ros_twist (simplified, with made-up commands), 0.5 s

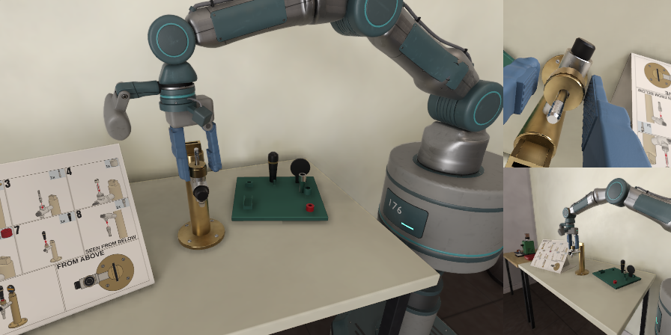R 750 -36 226, 0 1 -100, 99 11 0, 48. Base. Camera 823 519 497, -32 -84 -43, -93 36 -2

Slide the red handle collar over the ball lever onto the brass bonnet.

twist: {linear: {x: -0.055, y: -0.010, z: 0.153}, angular: {x: 0.00, y: 0.00, z: 0.00}}
gripper: {position: 0.031}
cmd_vel: {linear: {x: 0.000, y: 0.000}, angular: {z: 0.000}}
